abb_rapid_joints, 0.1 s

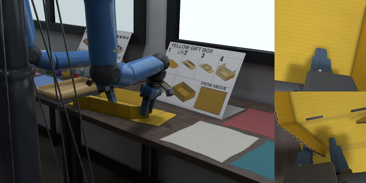R joints 1 -4 97 15 -94 -93, 404 -163 38, -2 26 -97, 100 5 0, 34. L joints -18 0 87 21 -80 -72, 421 24 19, 2 -38 -93, -100 -6 0, 0. Torso joints 757. Base. Camera -770 -973 553, 77 56 -29, 59 -81 1
T_ROB_R: MoveAbsJ [0.9,-4.2,96.6,15.1,-93.6,-93.2], vmax, fine, tool0;
T_ROB_R: g_MoveTo 33.9;
T_ROB_L: MoveAbsJ [-17.7,0.3,86.7,20.9,-79.6,-71.5], vmax, fine, tool0;
T_ROB_L: g_MoveTo 0.0;
Set_torso [756.8];
Set_base [0.0,0.0,0.0];

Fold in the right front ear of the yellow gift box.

T_ROB_R: MoveAbsJ [-2.1,-2.0,94.3,15.2,-92.7,-90.2], vmax, fine, tool0;
T_ROB_R: g_MoveTo 33.8;
T_ROB_L: MoveAbsJ [-17.8,0.7,84.7,21.0,-78.1,-72.0], vmax, fine, tool0;
Set_base [-0.2,0.1,0.0];
